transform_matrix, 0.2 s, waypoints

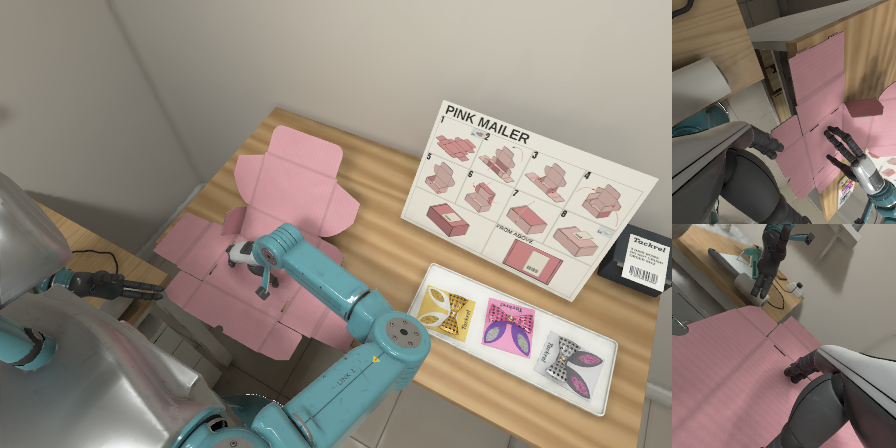R 405 55 15, 1 3 -100, 0 100 3, 96, tips 15 -13 122, 21 106 124, 4 107 125. L 244 221 87, 35 -91 21, -26 12 96, 96, tips 15 12 123, 22 -106 124, 4 -106 125. Base. Camera 141 -369 873, 46 31 -83, 49 -87 -6
right matrix: -1.000 0.000 0.014 0.405 0.000 0.999 0.034 0.055 -0.014 0.034 -0.999 0.015; gripper: 0.096; thumb: 0.015 -0.013 0.122; index: 0.021 0.106 0.124; middle: 0.004 0.107 0.125
left matrix: 0.899 -0.263 0.349 0.244 0.389 0.117 -0.914 0.221 0.200 0.958 0.207 0.087; gripper: 0.096; thumb: 0.015 0.012 0.123; index: 0.022 -0.106 0.124; middle: 0.004 -0.106 0.125
base: 0.000 0.000 0.000

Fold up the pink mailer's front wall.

right matrix: -1.000 0.000 0.007 0.404 0.000 1.000 0.015 0.054 -0.007 0.015 -1.000 0.002; gripper: 0.089; thumb: 0.015 -0.007 0.123; index: 0.021 0.105 0.124; middle: 0.003 0.108 0.126
left matrix: 0.889 -0.156 0.430 0.232 0.453 0.174 -0.874 0.189 0.061 0.972 0.225 0.066
